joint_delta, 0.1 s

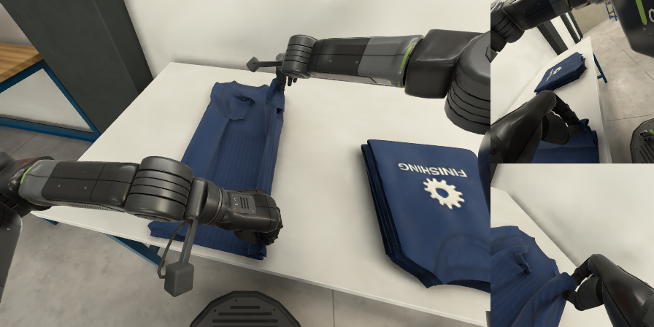R joints 116 16 -122 67 -120 44 -108, 754 -116 112, 31 -7 -95, 95 2 31, 3, tips 16 33 125, 21 51 126, 6 51 127, -13 47 121, -28 49 109. L joints 82 37 -78 139 68 -54 24, 277 -36 73, -5 -21 -98, -16 97 -20, 0, tips 14 -37 125, 20 -52 126, 5 -51 127, -13 -48 122, -28 -49 109. Torso joints 191. Base. Head 0 43. Camera 151 0 467, 62 0 -79, 0 -100 0

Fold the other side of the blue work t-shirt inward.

R476457499468463496513497t502534485i498480490m499489494r500500500l500500500 L454582503509522581420500t505468485i499517492m500512494r500501500l500500500 B500500500
